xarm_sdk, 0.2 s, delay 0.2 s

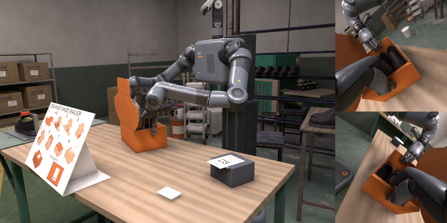R 520 -129 874, -1 1 -100, -2 100 1, 4, tips 17 35 124, 24 55 125, 6 56 125, -13 55 121. L 523 112 871, 0 -1 -100, 1 100 -1, 4, tips 17 -35 123, 24 -55 124, 6 -55 124, -13 -56 121. Base. Camera 983 1286 1239, -41 -89 -21, -90 43 -4
right.set_servo_cartesian([519.8, -129.4, 874.2, 179.4, -0.3, -179.1])
right.set_gripper_position(34)
right.move_thumb(16.9, 35.1, 123.7)
right.move_index(24.2, 55.1, 124.6)
right.move_middle(5.6, 55.8, 124.6)
right.move_ring(-13.3, 55.2, 121.3)
left.set_servo_cartesian([522.6, 112.2, 870.8, -179.5, -0.1, 179.6])
left.set_gripper_position(33)
left.move_thumb(16.8, -35.0, 123.4)
left.move_index(24.2, -55.1, 124.5)
left.move_middle(5.6, -55.4, 124.3)
left.move_ring(-13.4, -56.0, 120.6)
base.move(0.0, 0.0, 0.0)

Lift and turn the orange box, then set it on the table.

right.set_servo_cartesian([511.7, -135.6, 875.2, 179.4, -0.3, -179.1])
right.set_gripper_position(55)
right.move_thumb(16.8, 34.0, 123.7)
right.move_index(24.2, 56.2, 124.6)
right.move_middle(5.6, 56.9, 124.6)
right.move_ring(-13.3, 56.2, 121.3)
left.set_servo_cartesian([521.4, 108.6, 871.7, -179.5, -0.1, 179.8])
left.set_gripper_position(54)
left.move_thumb(16.8, -34.0, 123.4)
left.move_index(24.2, -56.2, 124.5)
left.move_middle(5.6, -56.4, 124.4)
left.move_ring(-13.4, -57.0, 120.7)
